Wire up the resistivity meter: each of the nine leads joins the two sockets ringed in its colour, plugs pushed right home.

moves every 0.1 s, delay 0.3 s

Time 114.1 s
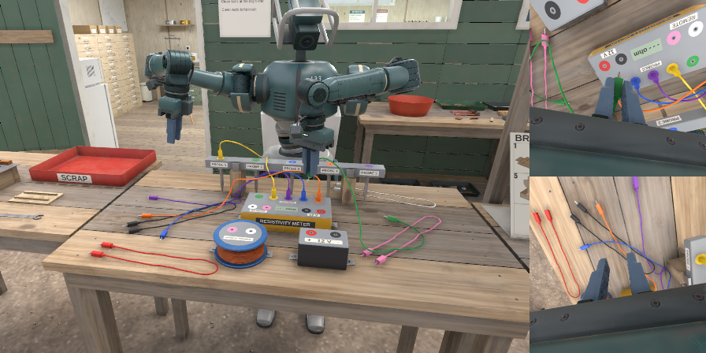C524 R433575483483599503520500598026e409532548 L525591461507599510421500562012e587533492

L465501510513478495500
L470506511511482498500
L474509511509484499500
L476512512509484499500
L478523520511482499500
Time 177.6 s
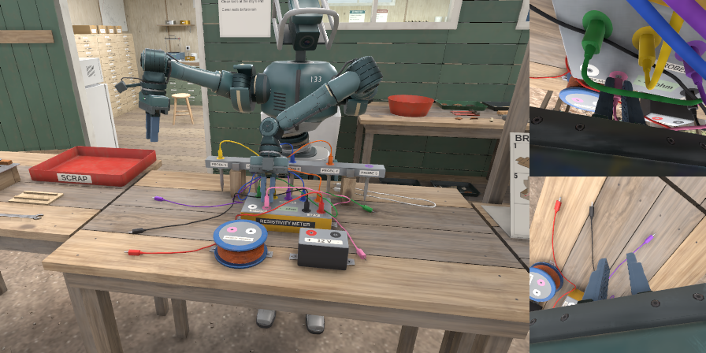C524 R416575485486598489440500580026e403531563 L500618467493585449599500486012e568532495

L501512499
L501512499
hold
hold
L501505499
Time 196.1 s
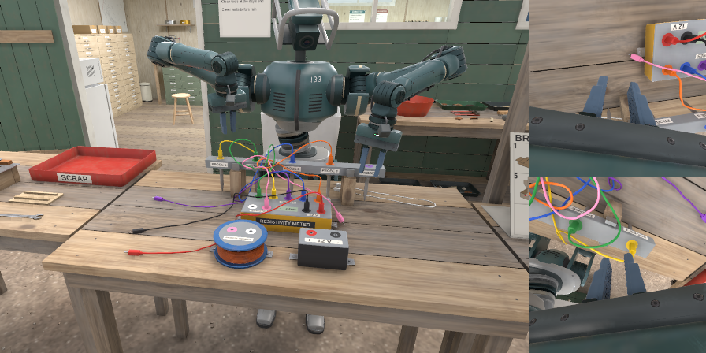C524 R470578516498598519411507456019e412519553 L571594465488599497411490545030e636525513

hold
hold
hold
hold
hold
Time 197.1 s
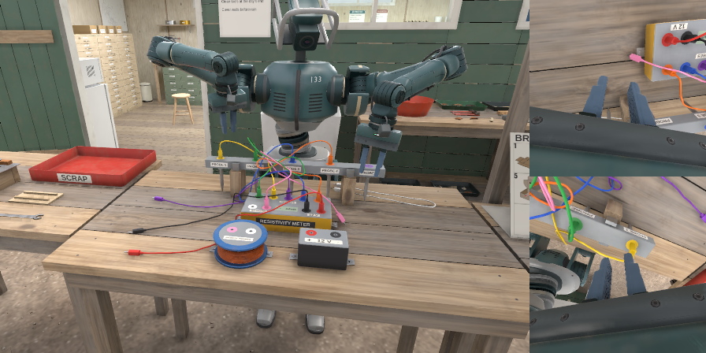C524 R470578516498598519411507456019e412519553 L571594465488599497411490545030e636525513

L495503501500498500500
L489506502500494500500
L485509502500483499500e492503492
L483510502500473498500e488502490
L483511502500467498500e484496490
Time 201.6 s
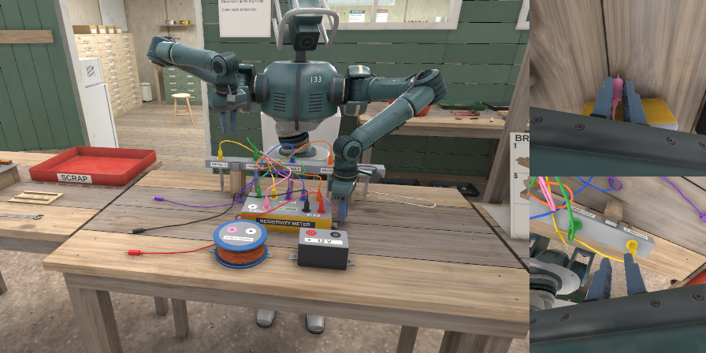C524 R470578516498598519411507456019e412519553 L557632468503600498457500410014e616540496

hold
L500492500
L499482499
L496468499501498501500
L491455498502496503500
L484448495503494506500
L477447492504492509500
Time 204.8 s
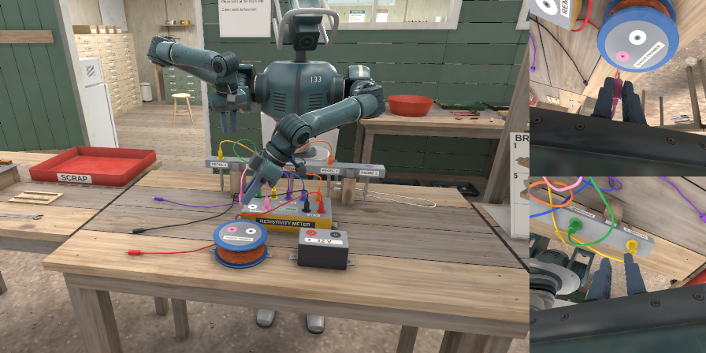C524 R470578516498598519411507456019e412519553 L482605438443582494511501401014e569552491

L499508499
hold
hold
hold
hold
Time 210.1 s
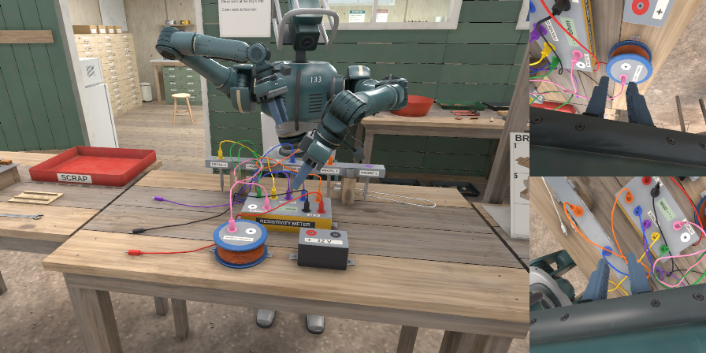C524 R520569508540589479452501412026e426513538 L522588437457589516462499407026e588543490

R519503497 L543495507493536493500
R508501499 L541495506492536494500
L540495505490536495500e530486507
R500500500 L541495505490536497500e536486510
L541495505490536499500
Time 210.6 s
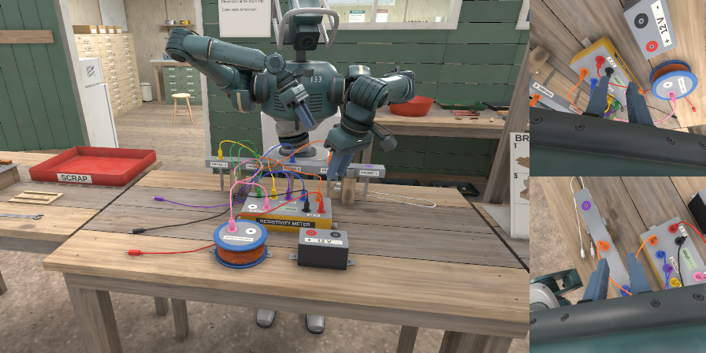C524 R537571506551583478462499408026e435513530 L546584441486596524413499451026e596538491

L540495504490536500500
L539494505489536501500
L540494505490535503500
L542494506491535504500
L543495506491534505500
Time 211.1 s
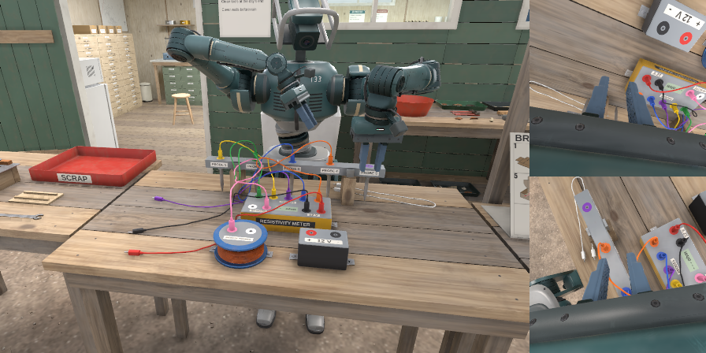C524 R537571506552583478462499408026e435513530 L568581443501600508401500516026e618533498

L544494507492533506500
L547493508494531507500
L550493509495528506500
L548494509497517504500
L542495509499507501500
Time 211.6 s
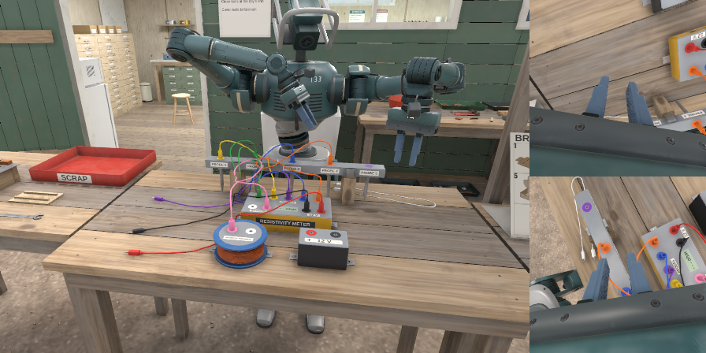C524 R537572506552583478462499408026e435513530 L591578447492599492430500572026e642538513

L531496506500502500500
L519498503
L508499501
L502500500
L500500500
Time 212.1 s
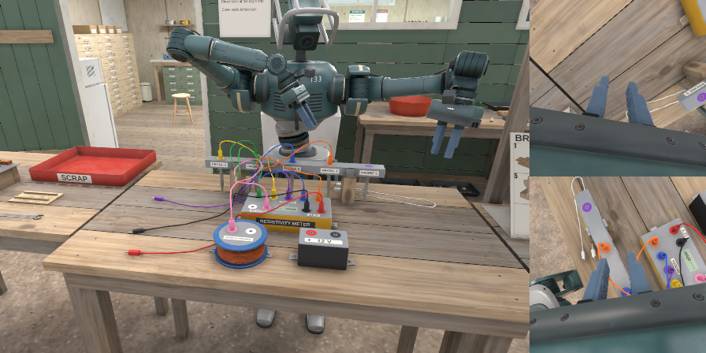C524 R537571506552583478462499408026e435513530 L613575451485598491447500585026e651541523

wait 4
R501500499
hold
hold
hold
B499499501
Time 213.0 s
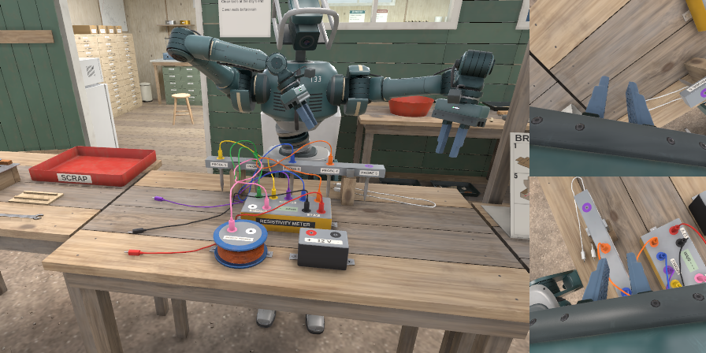C524 R537571506552583478462499408026e435513530 L614575451485598491447500585026e651541523

B496495501
B492488500
B488481499
B484475499
B481470500
B479467500
B478466500
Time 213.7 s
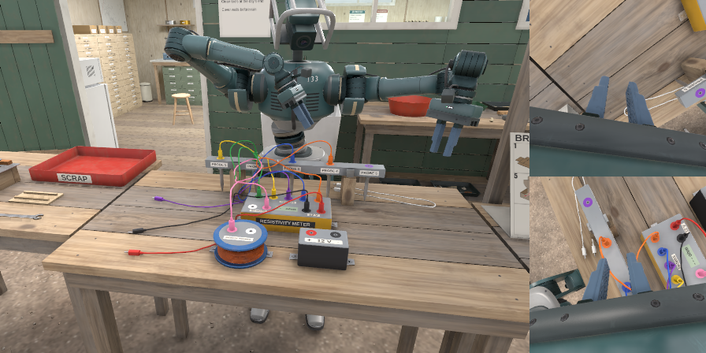C524 R532572510552583478462499408026e429513536 L609575456485598491447500585026e644541529

B478465500
B479467500
B481469499
B483473499
B485477500
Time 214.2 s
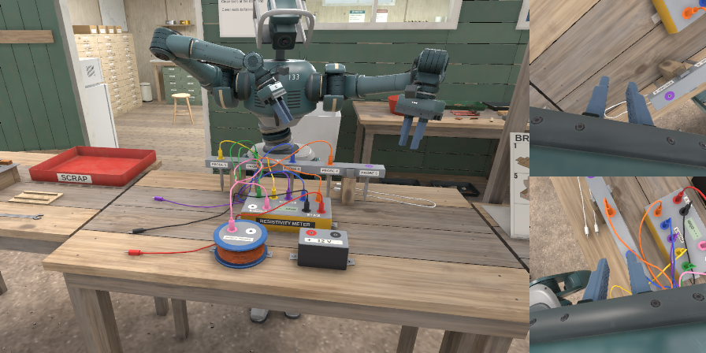C524 R516571524552583478462499408026e412513550 L593575470485598491447500585026e628541543

B489483500
R501500500 B493489500
hold
hold
hold
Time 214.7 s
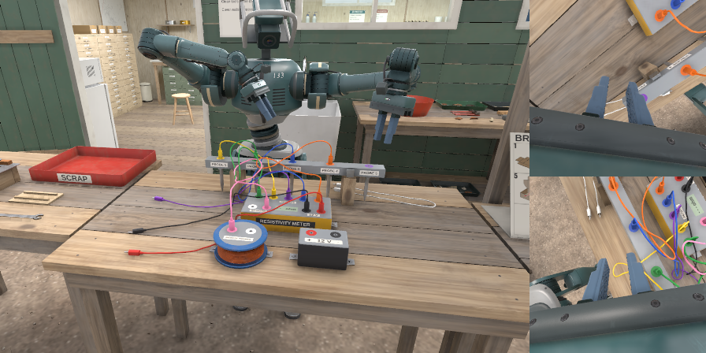C524 R504571534552583478462499408026e402513559 L581575480485598491447500585026e618541551

R506504499500500500497 B500499500
R514510499
R527519497499500498500
R539526495499500496500
R547531495498500495500
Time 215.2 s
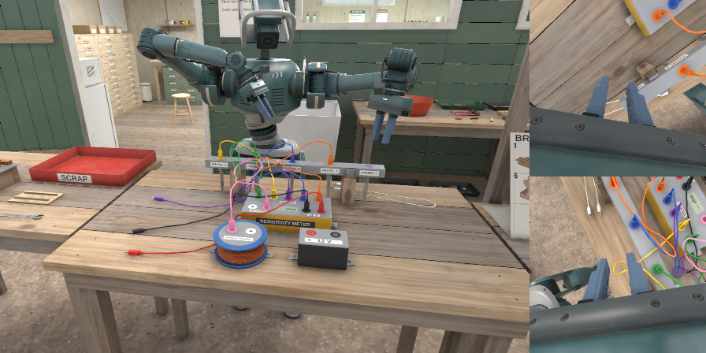C524 R506573534552583478462499408023e405513557 L581575480485598491447500585026e617541552

R549533495497501493500
R550534495497501491500
R550536494497500491500
R548538494496500491500
R545539493496501491500e531561478
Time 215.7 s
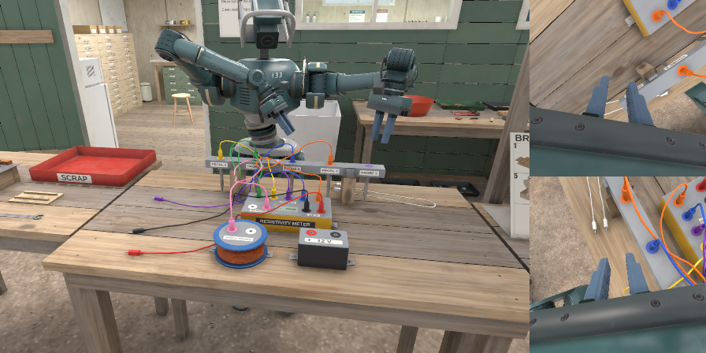C524 R528588532558577475461499408023e428518544 L581575480485598491447500585026e617541552

R541543493496501491500e530563485
R536546493497501492500
R527545495498500494500
R518540495
R510530496499501499500
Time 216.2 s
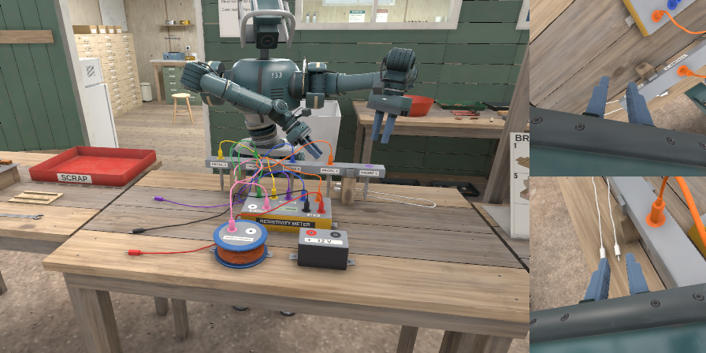C524 R552610529570565470461500408023e446548535 L581575480485598491447500585026e617541552

R505519497e501527503
R502509499e497517502
hold
hold
hold
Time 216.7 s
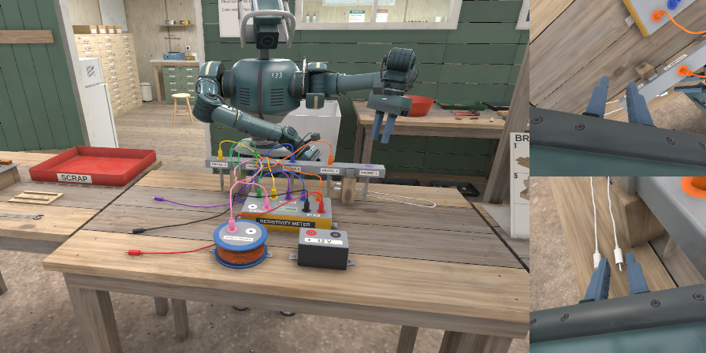C524 R560626527572562469461500408023e450566536 L581575480485598491447500585026e617541552

R502502499
R506505497
R512509495e509514504
R516513494e512520506
R515515495
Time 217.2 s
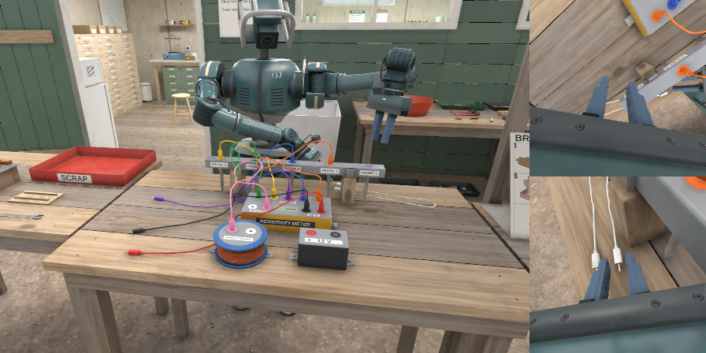C524 R561627526572562469460500408023e451567536 L581575480485598491447500585026e617541552

R513514495e511516506
R508511497e505517506
R503508499
hold
hold
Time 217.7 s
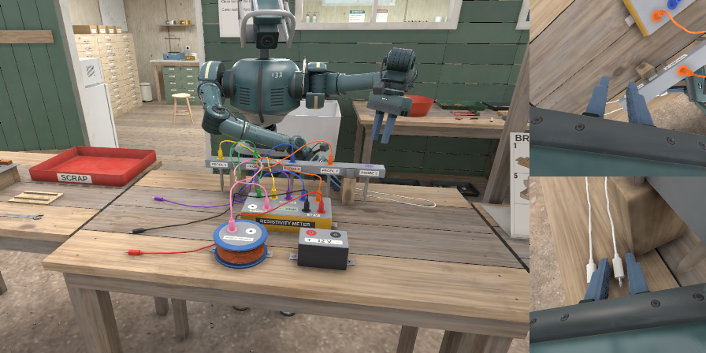C524 R568634524572562469461500408023e456576539 L581575480485598491447500585026e617541552

hold
R500501500500500500477
hold
hold
hold
hold
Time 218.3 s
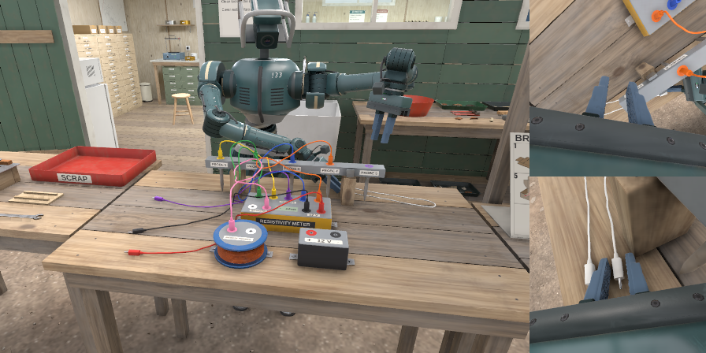C524 R568634523572562469460500408015e456578539 L581575480485598491447500585026e617541552

hold
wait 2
R498497502
R494494505
R485491509
R477491514
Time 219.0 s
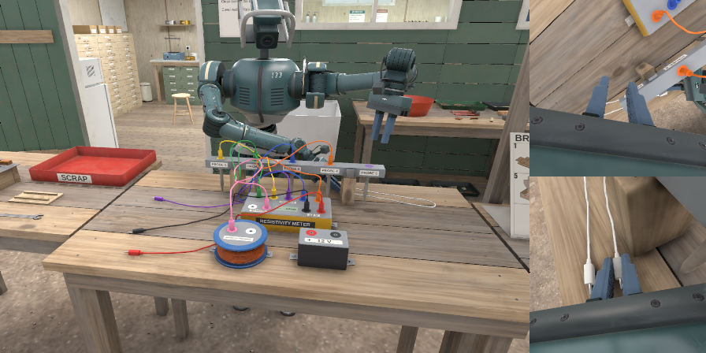C524 R568634524572562469460500408012e456578539 L581575480485598491447500585026e617541552

R471493518
R469496520e469503499
R469498521e470504501
R470500520e471504502
R473503518e475507504
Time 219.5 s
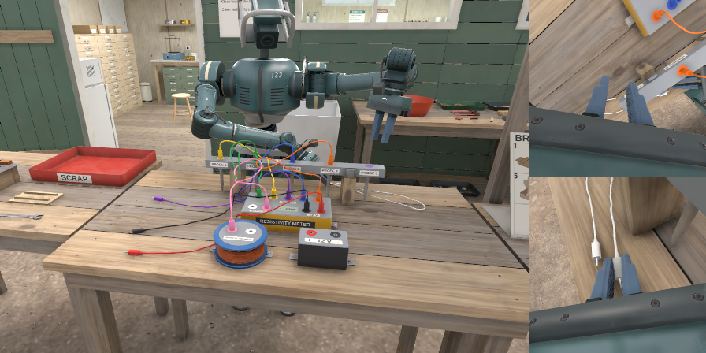C524 R555630532572562469460500408012e443579538 L581575480485598491447500585026e617541552

R478506514e479509505
R488508508e488509505
R495509503e495506503
R499506501e499503501
Re500500500
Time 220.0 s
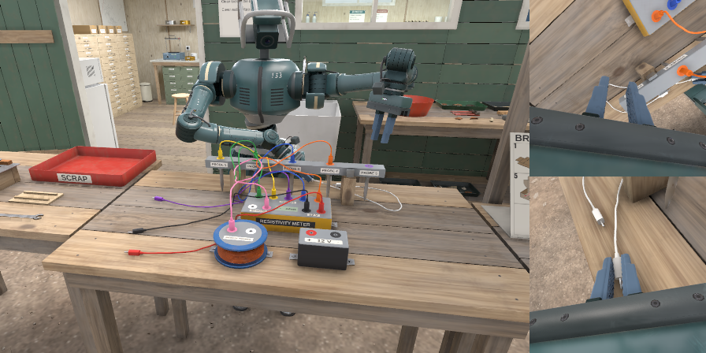C524 R542632540572562469460500408012e431583540 L581575480485598491447500585026e617541552

hold
hold
R500500500500500500514
hold
hold
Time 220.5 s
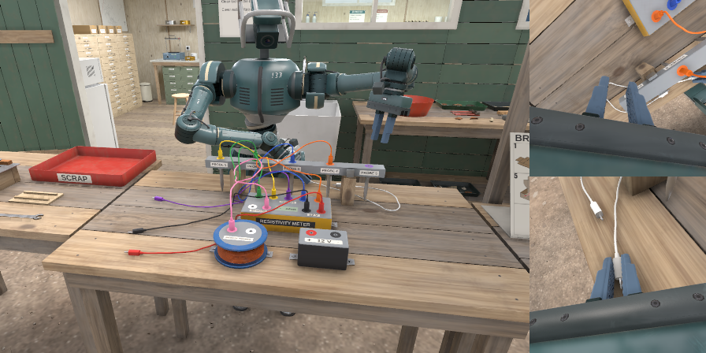C524 R542634540572562469460500408012e431583541 L581575480485598491447500585026e617541552

hold
hold
hold
R500492500 L500504507
R498482500 L501509516500501501500
R494467499e493477493 L502518529497504504500
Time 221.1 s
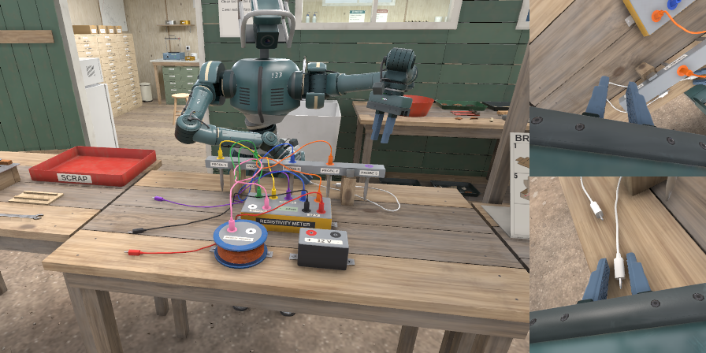C524 R542634540572562469460500408026e431583541 L581575480485598491447500585026e617541552

R488455498e487464491 L501525540495508509500
R480448496e479455493 L500529547493512514500
R473448495e471452498 L499530549493516518500
R466451493e463452505 L497530550493518521500
R460455492500501500500e457455513 L497531549494519523500
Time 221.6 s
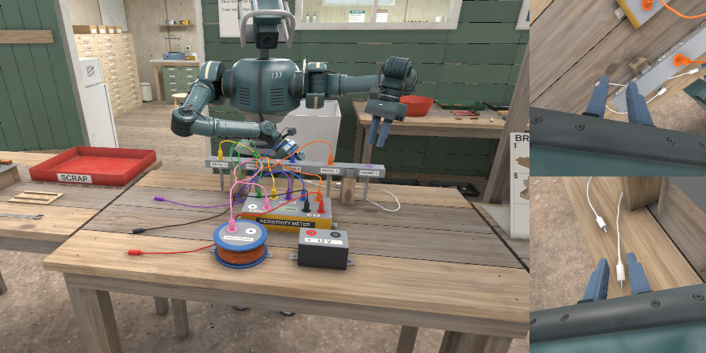C524 R538618539572562469460500408026e425568537 L581584494476596487455500589026e628550570

R454459491501506502500e456455519 L497532547495519524500
R451465490503510505500e460456524 L497534545496519523500e499511538
R448470489504513507500e462459529 L497539542498517522500e499509525
R445474488505515508500e465465533 L497543536499515519500e500505509
R443476488506518508500e465470536 L496544525500512514500e500501493
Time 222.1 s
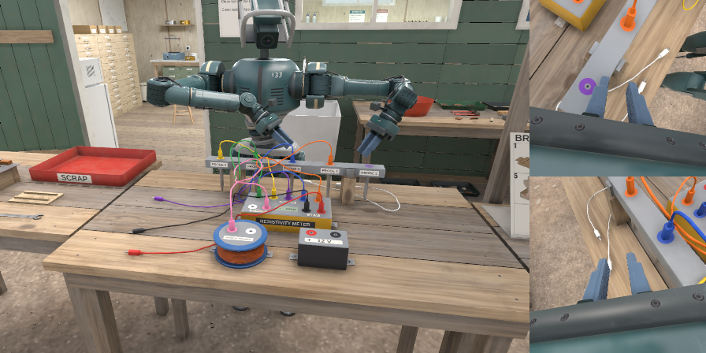C524 R517593535569564465455500411026e403544545 L580601520437577492487500599026e632559599

R442480488507519508500e469477537 L496541514500508508500e501496482
R440484488508520509500e471484537 L497532506e501493481
R439486488509521509500e474489536 L498520502500501501500e500493486
R438487488510521508500 L499509500500500500500
R438489489510522507500
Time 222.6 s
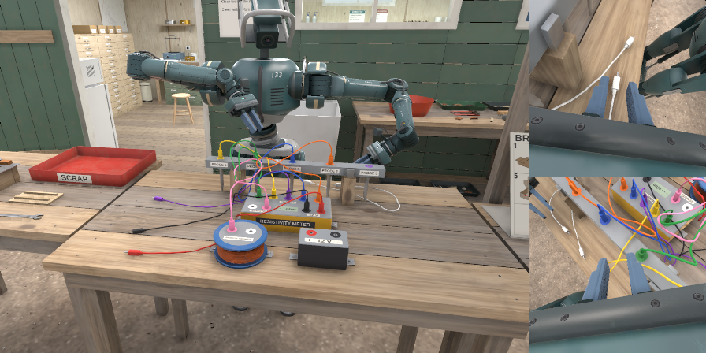C524 R487580530547576455430501428026e385529564 L578623534418557507508500600026e632558597

R438492489511522506500 L500500500
R438494489511522506500
R438495490512522505500e488503522
R437496490512521504500e490504520
R436498490511520503500e491507518
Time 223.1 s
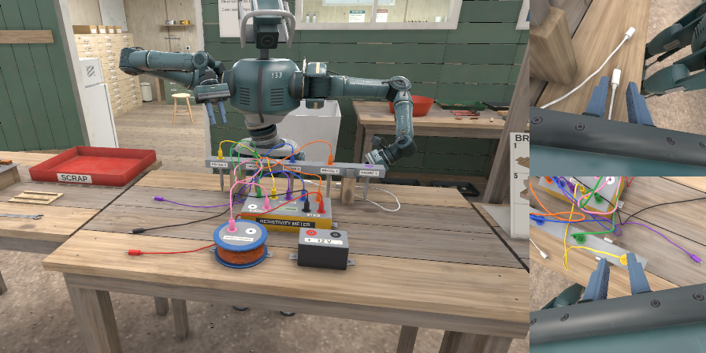C524 R455573524519588457408501460026e375530580 L577627534418557507509500600026e632558595

R437500490511519502500e492508515
R437501491510518501500
R437503491509516501500
R437505490508514501500
R439507490506511501500
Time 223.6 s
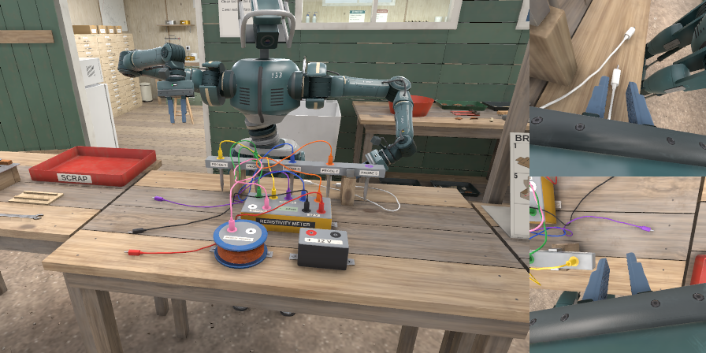C524 R422571519503596473400501496026e370534590 L577627534418557507509500600026e632557595

R445508490
R454508492501502501500
R467506494e499501503
R480505496
R491502498
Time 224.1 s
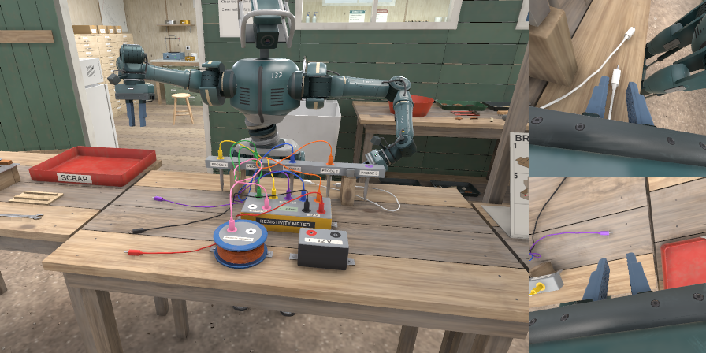C524 R391574514498598482401501514026e367539593 L577627534418557507509500600026e632557595

hold
hold
hold
hold
hold
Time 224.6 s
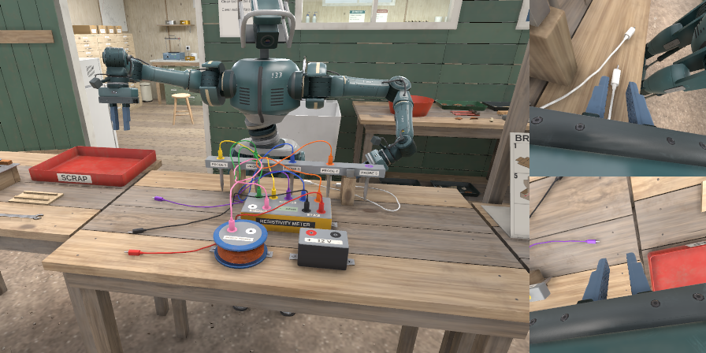C524 R383575513498598483401500514026e367538594 L577627534418557507509500600026e632557595

hold
L499500500
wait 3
L496503500
L492506500
L488508501
L486509501
L486508501
